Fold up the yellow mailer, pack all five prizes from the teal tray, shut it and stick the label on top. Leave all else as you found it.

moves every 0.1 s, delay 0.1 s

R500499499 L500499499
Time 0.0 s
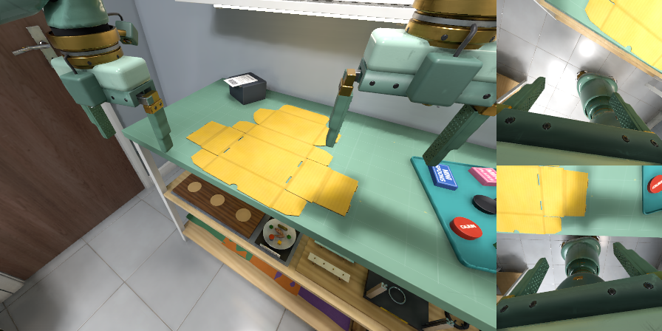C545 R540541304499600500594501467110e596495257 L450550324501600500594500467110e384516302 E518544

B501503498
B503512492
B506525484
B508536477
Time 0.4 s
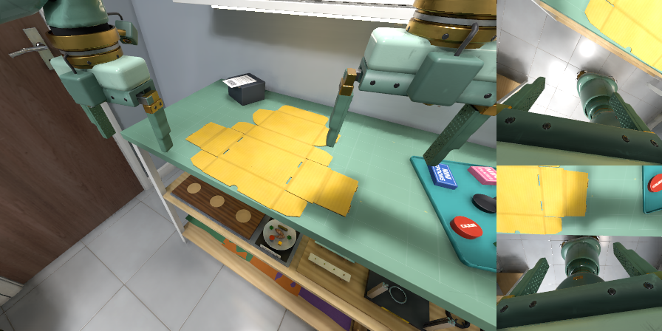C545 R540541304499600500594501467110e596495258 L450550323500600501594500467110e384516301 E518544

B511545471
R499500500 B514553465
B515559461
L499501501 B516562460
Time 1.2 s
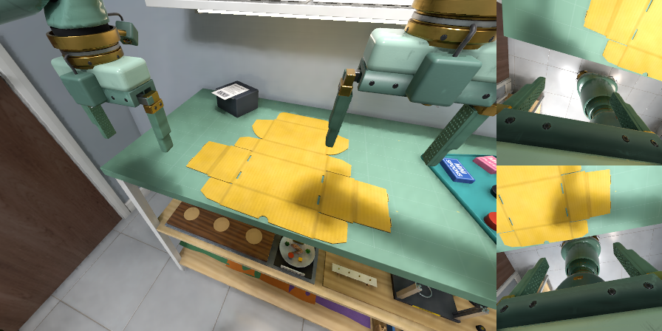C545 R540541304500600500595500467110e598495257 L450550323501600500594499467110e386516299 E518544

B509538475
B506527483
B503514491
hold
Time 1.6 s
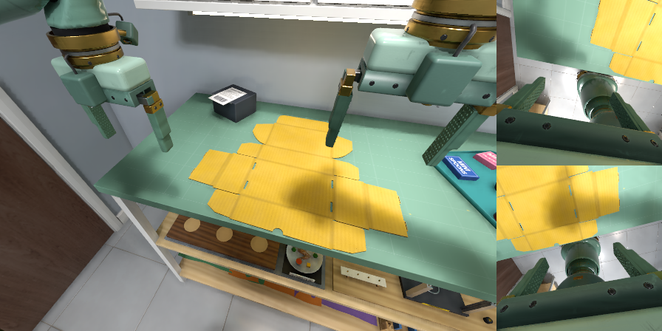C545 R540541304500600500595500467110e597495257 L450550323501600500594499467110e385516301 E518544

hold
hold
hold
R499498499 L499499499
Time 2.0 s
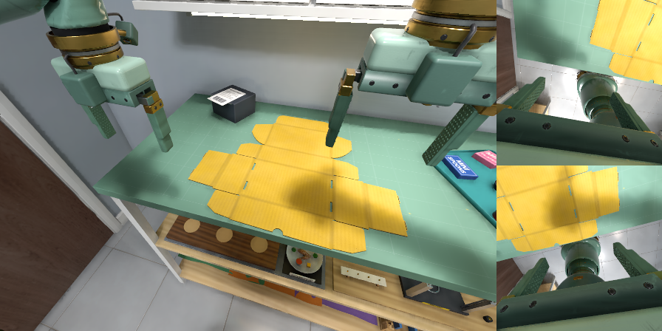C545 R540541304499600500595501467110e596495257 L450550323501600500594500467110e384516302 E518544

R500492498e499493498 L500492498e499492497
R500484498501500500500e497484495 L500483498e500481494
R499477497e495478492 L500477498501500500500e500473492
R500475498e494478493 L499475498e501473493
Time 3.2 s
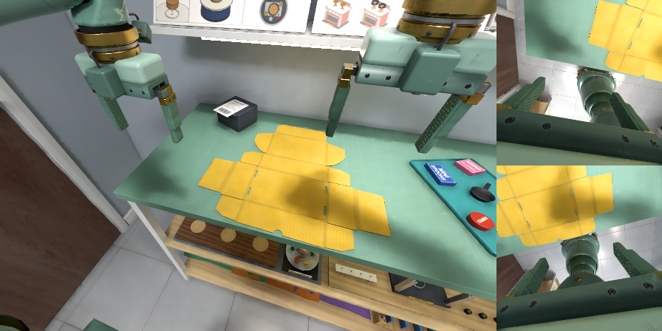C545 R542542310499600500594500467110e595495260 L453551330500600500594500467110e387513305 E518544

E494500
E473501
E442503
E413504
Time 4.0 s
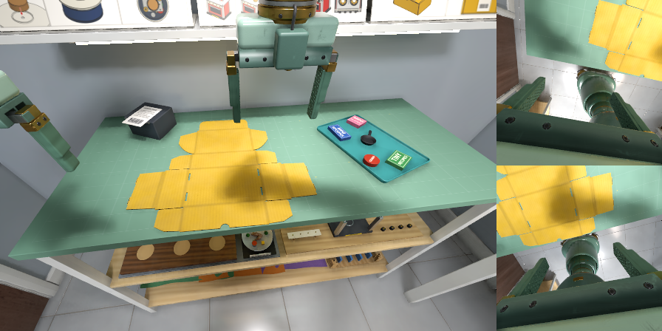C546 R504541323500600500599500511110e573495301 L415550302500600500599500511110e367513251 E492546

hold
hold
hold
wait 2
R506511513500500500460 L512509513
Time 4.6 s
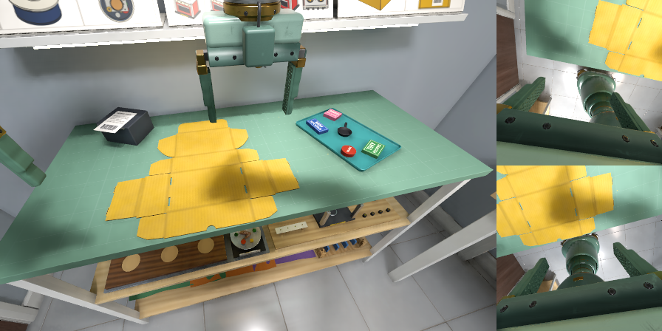C546 R498541323500600500598500518110e569495306 L411550297500600500598500518110e366512242 E489546

R511523527500500500460 L524518527
R515530536500500500461 L531523536
R516531537 L531524537
R515530536 L531524535
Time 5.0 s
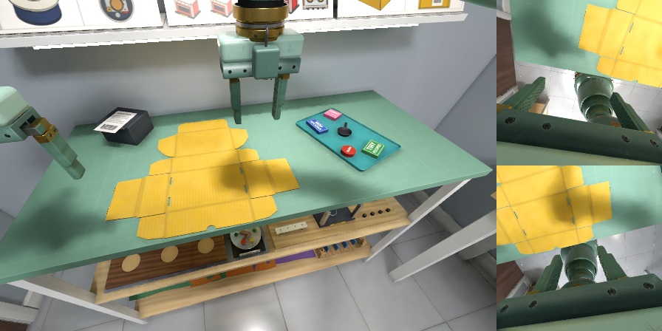C546 R503551335500600499598500518059e571502309 L421558308500600499598500518110e373512258 E489546

R515530536 L532524535
R515531536 L532525537
R515531537 L532525537
R515530537 L532525537502501500500
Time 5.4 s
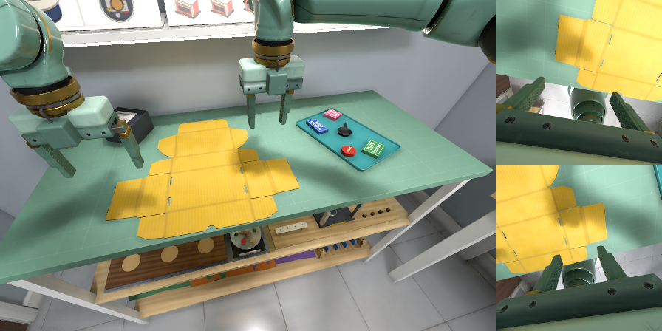C546 R510565351500600499598500518059e572510313 L434569323500600499598500518110e385516275 E489546

R515530536 L531524536
R515532535 L531525536
R514533534501501500500 L531526535
R511536527e488519507 L526531530
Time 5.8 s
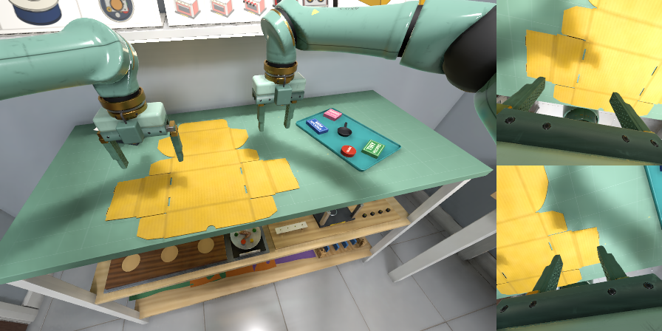C546 R515576364500600499598501518059e570517316 L446578337500600500599500517110e396521285 E489546

R508537519e488509503 L520536523
R503534510e489507503 L511536513
R500527504 L505531505
R499516500 L501518501
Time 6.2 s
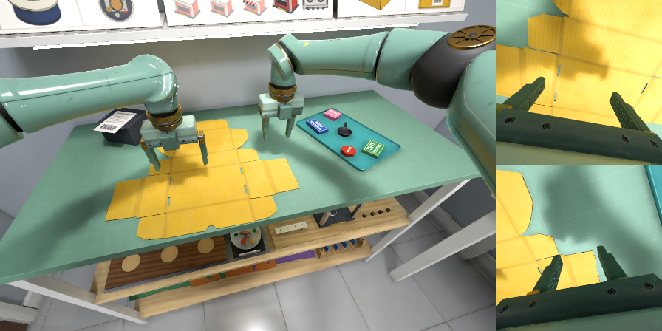C546 R519592373500600500599500517059e565523318 L455592347500600500599500517110e408531293 E489546

R500504500
L500499499
hold
hold
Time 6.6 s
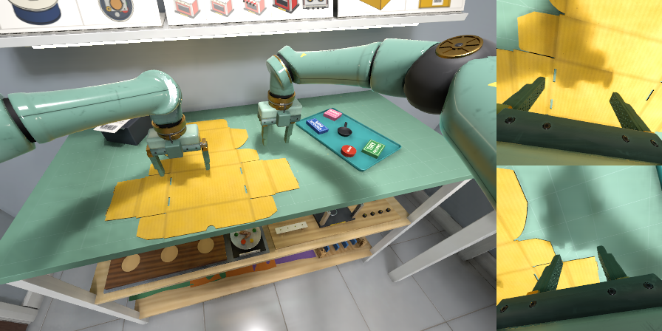C546 R519596374500600500599500517059e564525318 L456597347500600501599500517110e408534293 E489546

hold
hold
hold
hold
R497505498 L500509500
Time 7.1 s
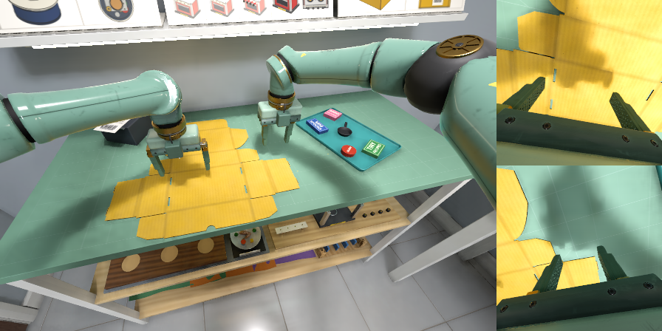C546 R519596374500600500599500517059e564525318 L456597347500600501599500517110e408534293 E489546

R493512496 L500517500500499500500
R494514495 L500517499
R499511494500499500500 L500511499
R501508493 L500508499
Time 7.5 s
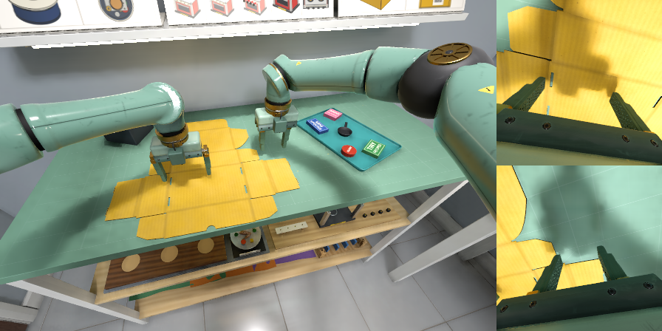C546 R517601372500600500599500517059e564527318 L456603347500600501598500518110e408537293 E489546

R502507494 L500507499
R501504496 L500506500
L500505499
R500499498 L501504493
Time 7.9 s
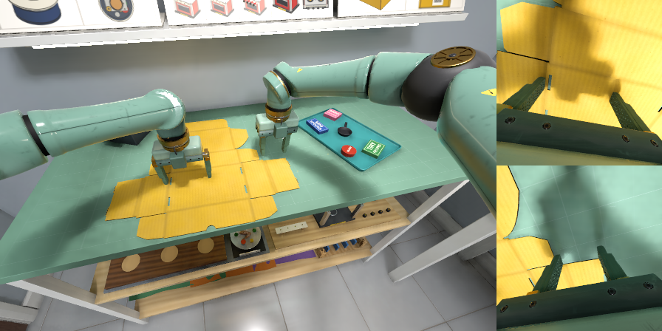C546 R518603370500600500598500518059e565528319 L456606347500600501598500518110e408539293 E489546

L503504487
L503504483
L503504483
L502504489
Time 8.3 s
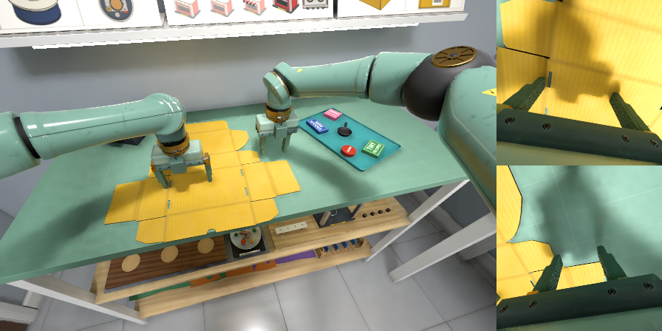C546 R518603370499600500598500518059e566528319 L456606343500600502598500518110e406538292 E489546

L501504494
hold
hold
R500502500
R500504501
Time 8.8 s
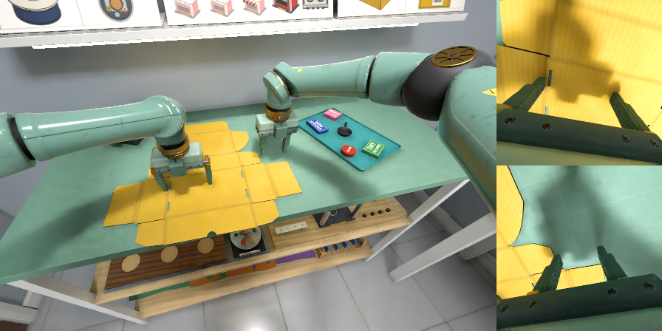C546 R518603370499600500598500518059e566528319 L457606341500600501598500518110e405538292 E489546

R500506500
R500506500
R500506500
R500505500
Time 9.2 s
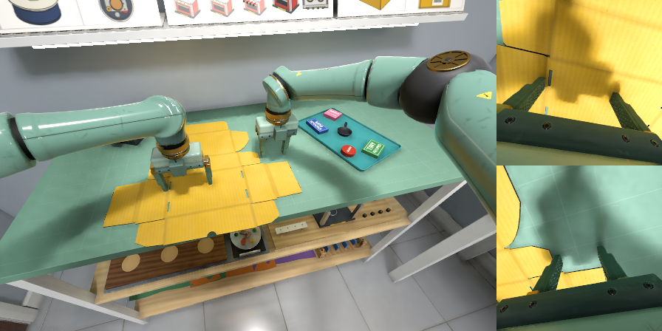C546 R518606370499600500598500518059e565530319 L457606341500600501598500518110e405538292 E489546

hold
hold
R497500499 L500505498
R494500498 L500506498
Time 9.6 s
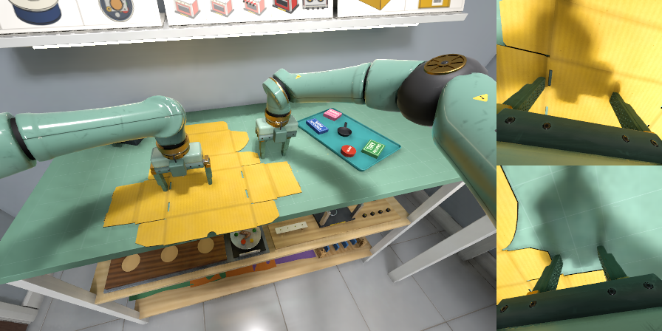C546 R518607371499600500598501518059e565530319 L457606341500600501598500518110e405538292 E489546

R493500498
R493500498
R495498499
R495497499
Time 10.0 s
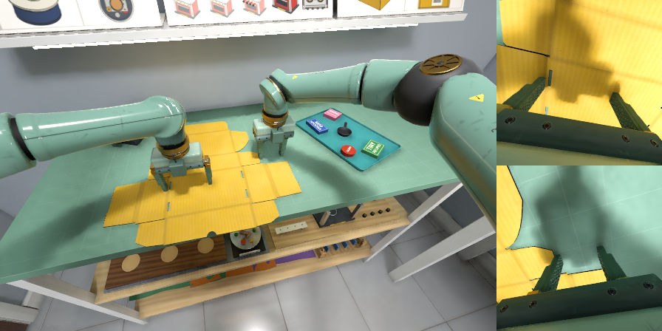C546 R516607370500600500598500518058e563530319 L456606341500600501598500518110e404538292 E489546

R495494499
R495492498
R495490498
R495489498
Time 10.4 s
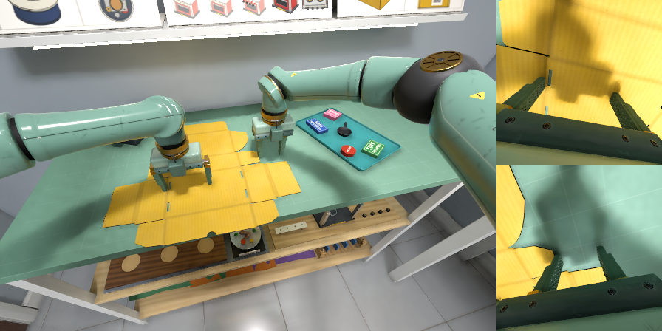C546 R515605370500600501598500517058e563529319 L456606341500600501598500518110e404538292 E489546

R494486498
R492485498
R489485497
R487486497
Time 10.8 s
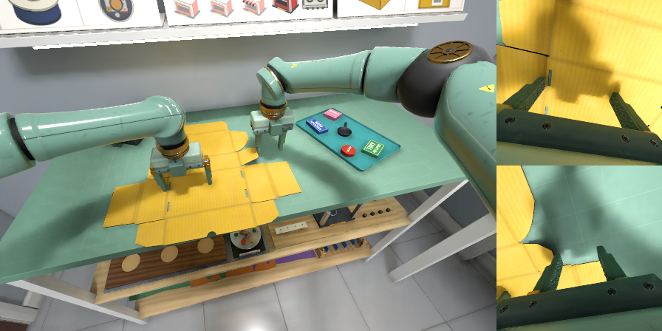C546 R513599370500600501598500518059e562525319 L456606341500600501598500518110e404538292 E489546

R486488496
R483490496
R477492495
R472495494
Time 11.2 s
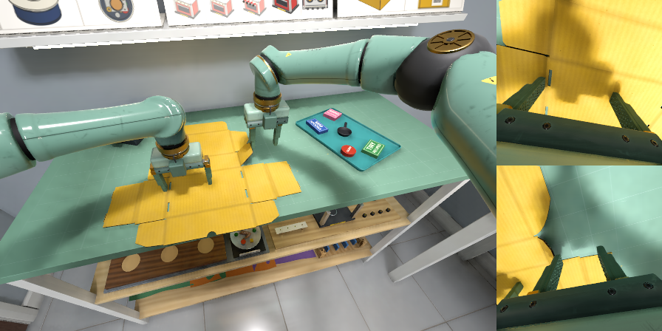C546 R507593369500600501598500518059e557523319 L456606341500600501598500518110e404538292 E489546

R471500494
R473503495
R476507496
R478511496
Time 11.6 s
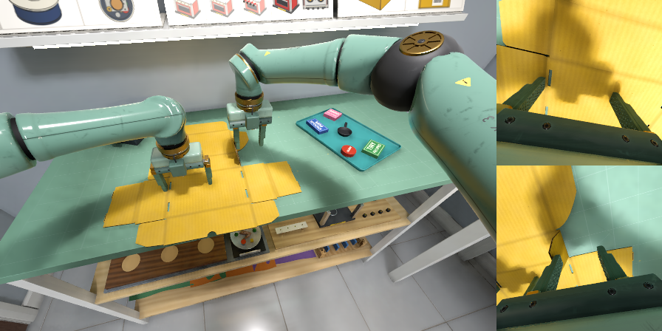C546 R497593366500600500598500518059e550524319 L457606341500600501598500518110e405538292 E489546

R482514497
R487516498
R491515498
R495513496
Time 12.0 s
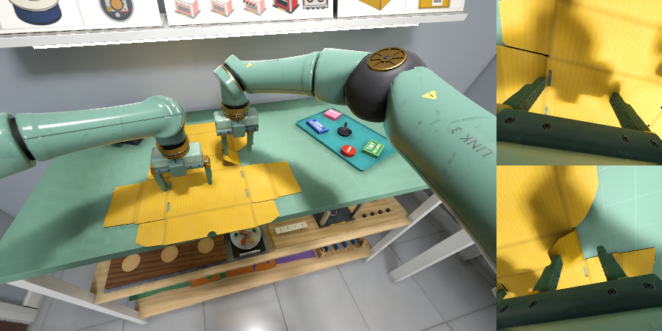C546 R489599365499600500598500518059e543528318 L457606341500600501598500518110e405538292 E489546

R503504487
R511495474
R514490463501500500500
R515490457501500500500
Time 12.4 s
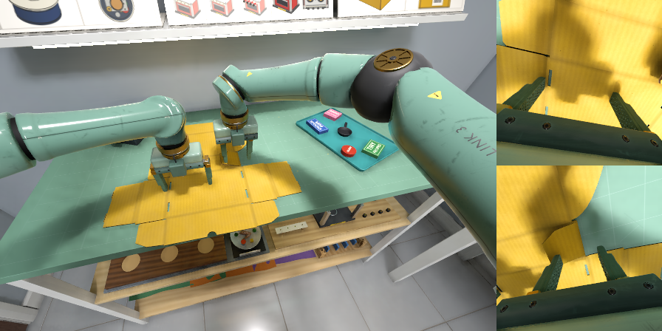C546 R490601359499600500598501518059e548527319 L457606341500600501598500518110e405538292 E489546

R513491455502500500500
R511492454503500501500
R509493453503500501500
R508494453502500500500
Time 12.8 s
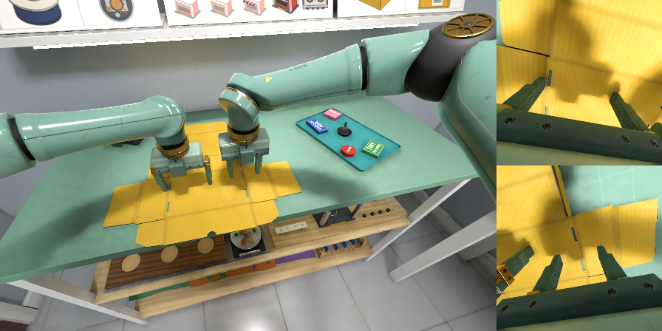C546 R495598340499600505598500518059e562519318 L457606341500600501598500518110e405538292 E489546

R508497453503500500500
R508500454503500501500
R507503455503500501500
R507504458503500500500
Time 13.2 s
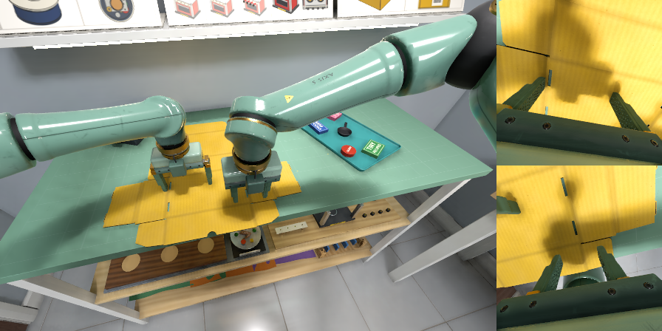C546 R498596320498599510598501518059e567514316 L457606341500600501598500518110e405538292 E489546

R505504465502500500500
R504503473501500500500
R502502484501500500500
hold
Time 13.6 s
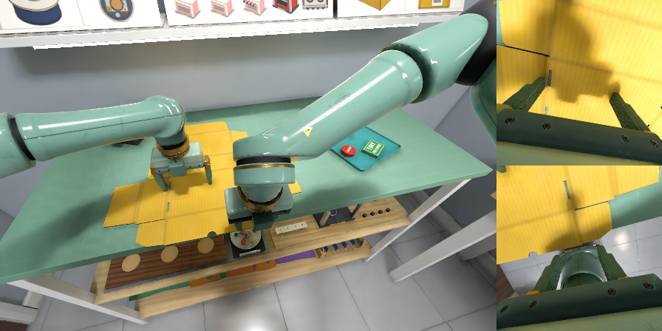C546 R500598305497599514598500518059e566513315 L457606341500600501598500518110e405538292 E489546

R500500500
hold
hold
hold
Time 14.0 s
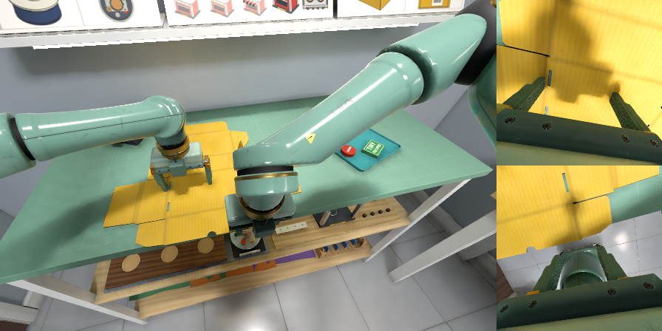C546 R500598303497599514598500518059e565513316 L457606341500600501598500518110e405538292 E489546

hold
R500501501
hold
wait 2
R500512500502500500500 L501507499
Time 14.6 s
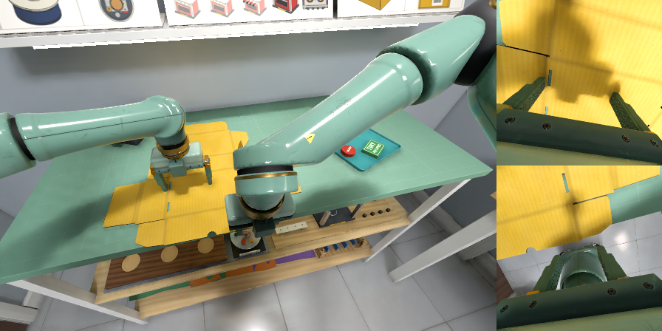C546 R500598304497599514598500518059e565513316 L457606341500600501598500518110e405538292 E489546

R500524500503499501500 L501508499
R500525501
R500519503499500500500
R499511505
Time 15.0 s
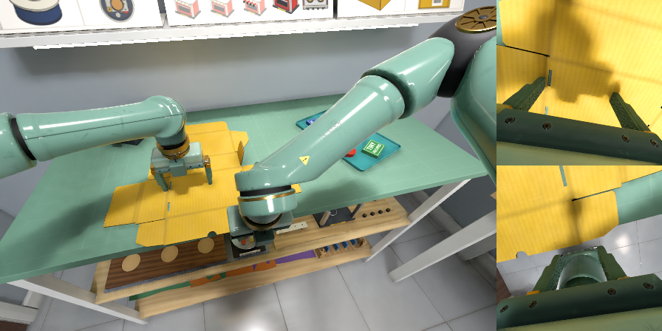C546 R500607304496599517598500518059e563518317 L457606341500600501598500518110e405538292 E489546

R499504506
R498499506501500500500
R499497505502500501500
R499495504502500501500
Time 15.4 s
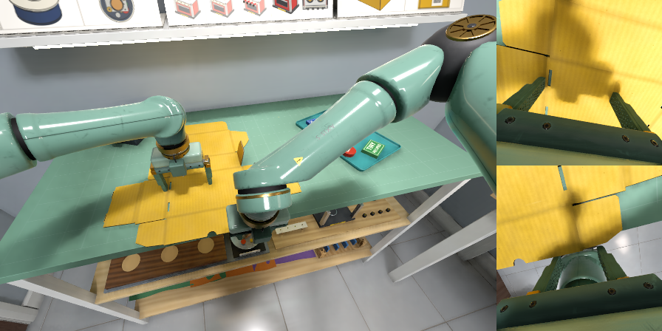C546 R500609306497599517598500518059e563520318 L457606341500600501598500518110e405538292 E489546

R499493504503500501500
R499490503504500501500
R499486503505500501500
R498484505505501501500
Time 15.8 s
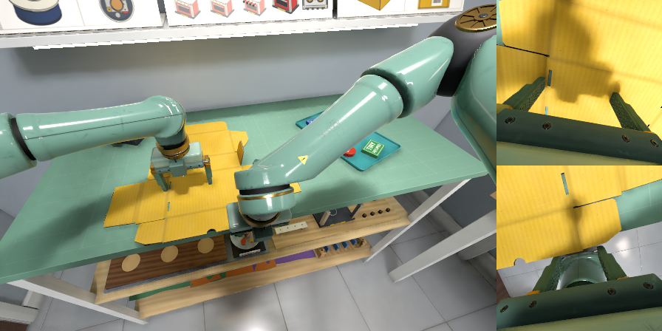C546 R500605306496598521598500519059e563518317 L457606341500600501598500518110e405538292 E489546

R498482507505501501500
R497481511505500502500
R496480515504500502500
R495480521501501501500
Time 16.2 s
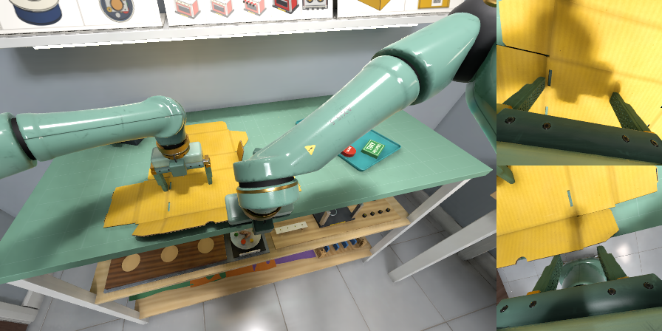C546 R500598309495596527598500519059e563512316 L457606342500600501598500519110e405538292 E489546

R494482526496501500500
R494488531492501499500
R493494533490500498500
R493502533489500497500
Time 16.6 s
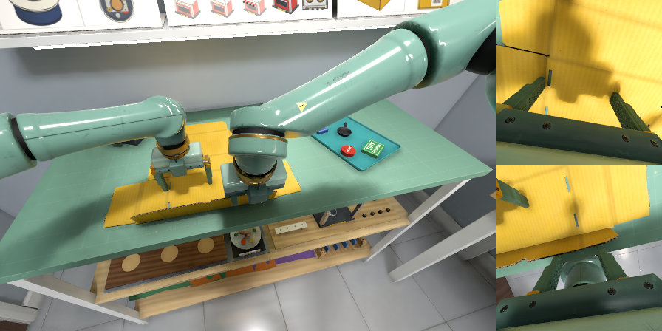C546 R498592320496598519598500519059e567510314 L457606342500600501598500519110e405538292 E489546

R494508530489501497500
R496513525490501498500
R497513518492501499500
R502506502498500500500
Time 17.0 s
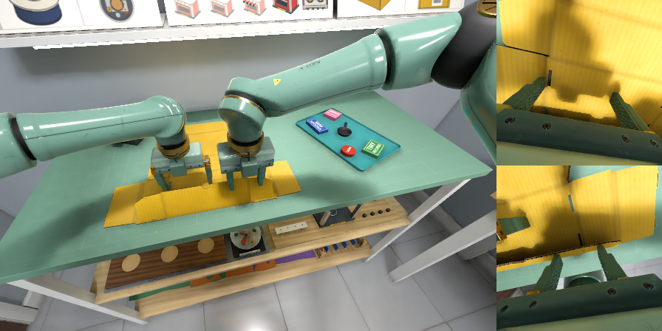C546 R495596332499600502598501518059e563516317 L457606342500600501598500519110e405538292 E489546

R507497486505500501500
R515493474509500501500
R523496470511501502500
R532503475512501503500
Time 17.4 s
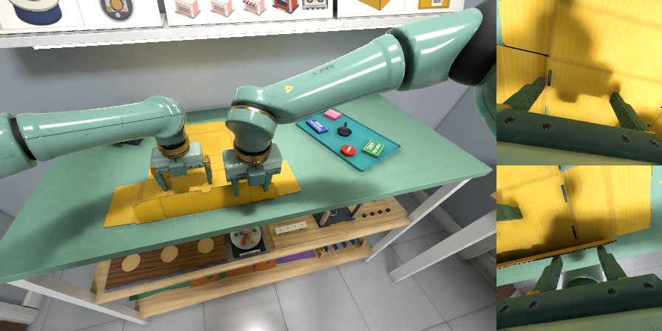C546 R500594324498599510598500519059e567513315 L457606342500600501598500519110e405538292 E489546

R537510484511500503500
R537518498511500502500
R532521508510500502500
R519514508506500501500
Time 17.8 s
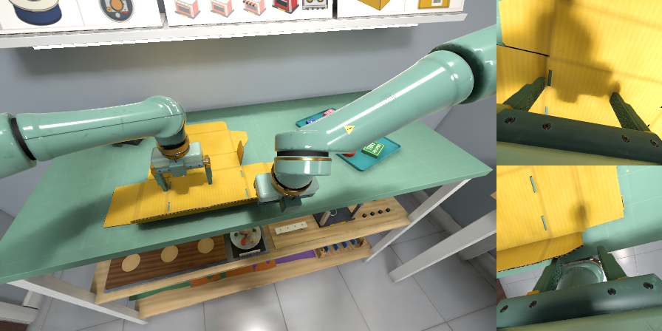C546 R515600319494596527598501518059e581512312 L457606342500600501598500519110e405538292 E489546

R506505503
L500508498
hold
R501501503
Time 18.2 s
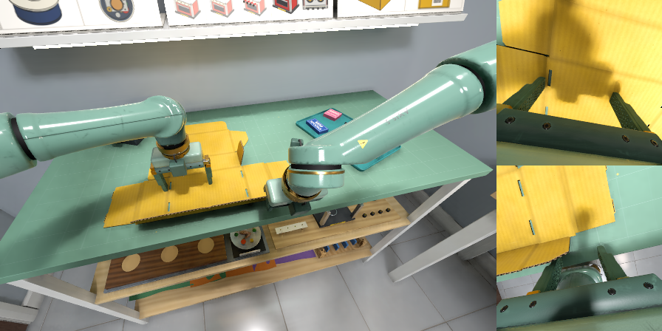C546 R518602321494595531598501518059e585514311 L457606341500600501598500519110e405538292 E489546

R501504515
R500507528
R495506532500499500500
R487502530
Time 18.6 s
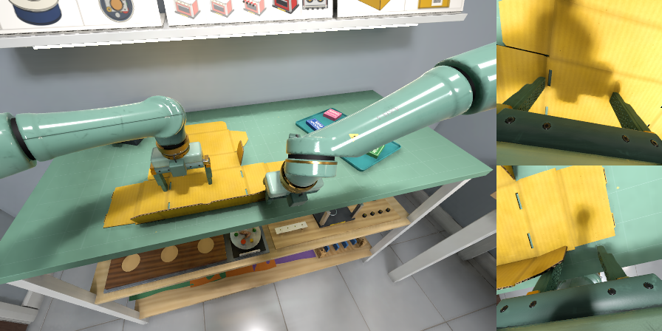C546 R518604328494595530598500518059e585515311 L457606341500600501598500519110e405538292 E489546

R477500524497500499500
R470499517492501498500
R469498507488500497500
R472497498486500497500
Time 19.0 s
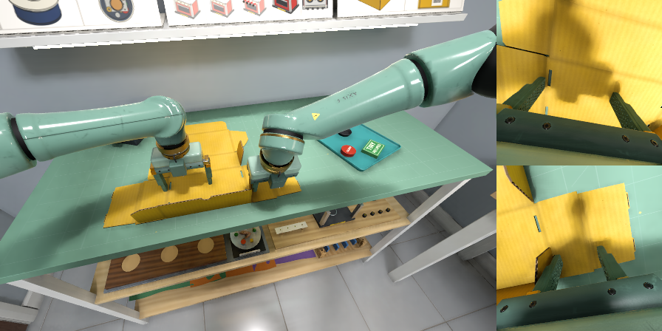C546 R508604337496597523598500519059e576517314 L457606341500600501598500519110e405538292 E489546

R476497491485500497500
R480498486485500497500
R485498485490500498500
R489499486
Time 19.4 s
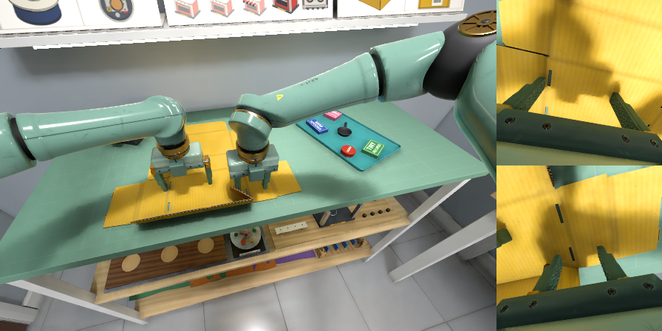C546 R498603333500600502598500519059e565519317 L457606341500600501598500519110e405538292 E489546

R493499488
R495499493501500501500
R494497506505500502500
R492495520509500502500
